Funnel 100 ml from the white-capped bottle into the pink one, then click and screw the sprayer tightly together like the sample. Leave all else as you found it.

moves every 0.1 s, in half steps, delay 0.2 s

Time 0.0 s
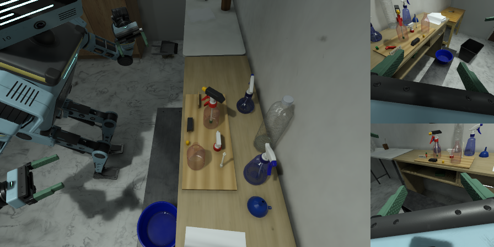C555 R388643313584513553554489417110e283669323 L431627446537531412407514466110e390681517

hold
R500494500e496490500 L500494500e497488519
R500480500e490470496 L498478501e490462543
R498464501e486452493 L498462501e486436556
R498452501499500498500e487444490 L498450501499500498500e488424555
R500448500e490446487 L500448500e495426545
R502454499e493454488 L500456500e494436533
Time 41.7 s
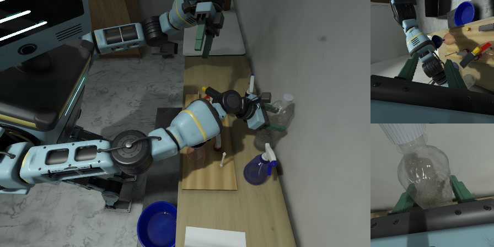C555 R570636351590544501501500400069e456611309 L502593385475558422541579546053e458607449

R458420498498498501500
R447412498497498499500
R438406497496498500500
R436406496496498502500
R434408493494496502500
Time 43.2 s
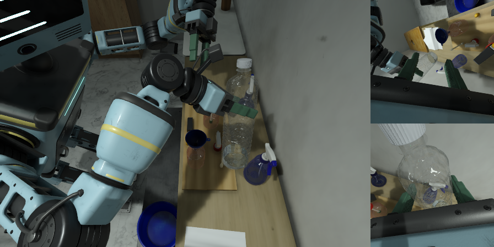C555 R525592326585552505532457416068e443586259 L499593370491561421555569547053e458611448

R454580452464472506500e457524442 L487506410497494467500
R460594460466474506500e459528448 L492514419498496475500
R464590471472476505500e465530458 L501524430500498485500
R469580476476480504500e471528467 L507528439499498492500
R478560483482486503500e481516480 L510532450498498496500
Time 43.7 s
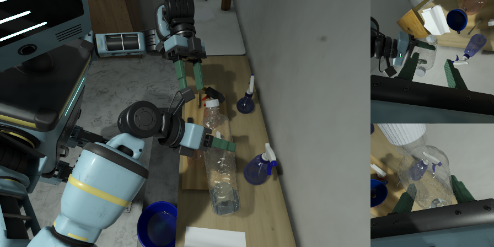C555 R512610311580559507553434447068e430591241 L494595345515558420572549549053e459615440

R487532490488492503500e488508488 L508526462
R494514496494496502500 L506520474
L505512485
L501504493
hold
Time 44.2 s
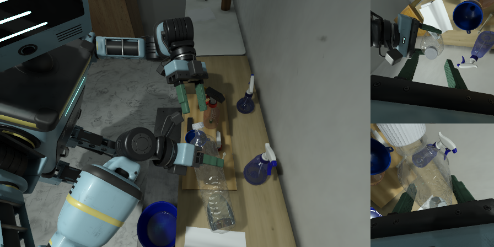C555 R507623307578562508561429463068e426596236 L496602332518557420574546549053e460618432

hold
L500508489502498499500
R500500500497500499500 L500514478503496497500
R499500498 L503518471503496497500
L504520472
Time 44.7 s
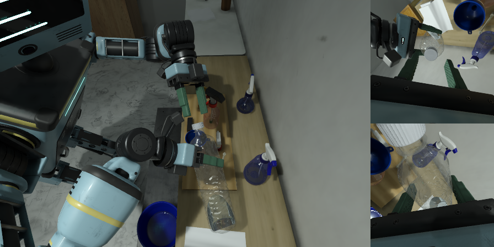C555 R507623307578562508561430463068e426596236 L496603331518557420574546550053e460618431

L504516479
L503512486
hold
L502502499
L500500500500498500460
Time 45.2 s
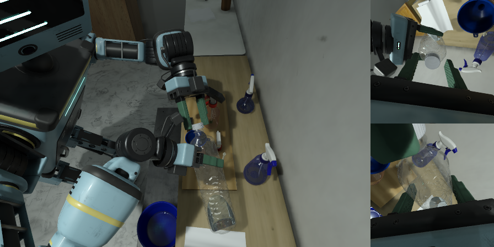C555 R507623307578562508560429464068e426596236 L497607324520558421573544552053e460619427

L500500500500498500460
L500498500500500500460
L500498500500500500464
hold
hold
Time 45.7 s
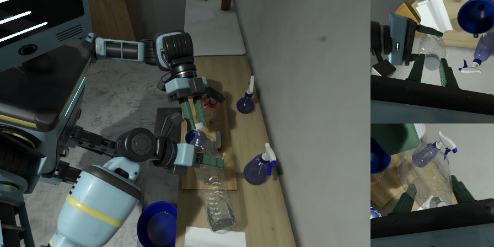C555 R507623307578562508560429464068e426596236 L497607324521558421573544552030e460619426

R500500500499500498505
hold
hold
hold
hold
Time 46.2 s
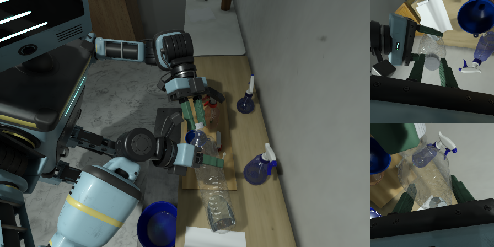C555 R507623307578562508560429463068e426596236 L497607324521558422573544552030e460618426

hold
L501500502490476534500
L501500502480450567500
L500500500475438582500
L500500500474438584500
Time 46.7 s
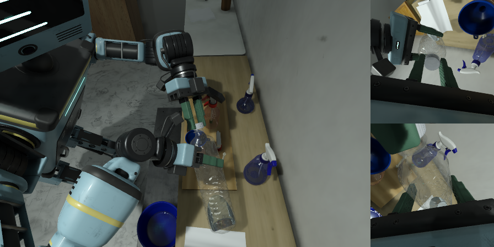C555 R507623307578562508561429463068e425596236 L497607324521559422565551556030e460619426

L500500500476438583500e495520483
L501500502476438583500
L501500502476438583500
L501500502478438583500
L501500502478438583500
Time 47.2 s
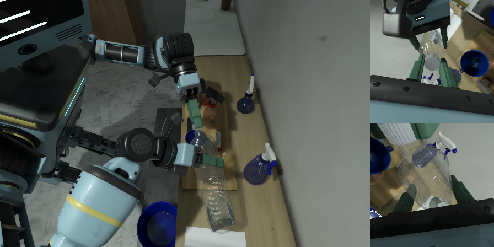C555 R507623307578562508560429464068e426596236 L497607324521558421477581553030e459623422

L498502501476438583500e493520477
L498502501478438583500
L498502501478440583500
L499502503478440583500
L499502503478440583500e493516473
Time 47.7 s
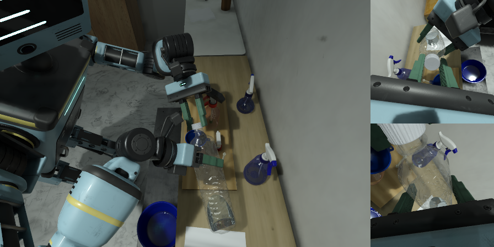C555 R507623307578562508560429464068e426596236 L497607324521557421408539504030e457628417

L498500501479438585500
L498502501479440585500
L498500501479440585500
L498502501478440583500e487514464
L498502501478440583500
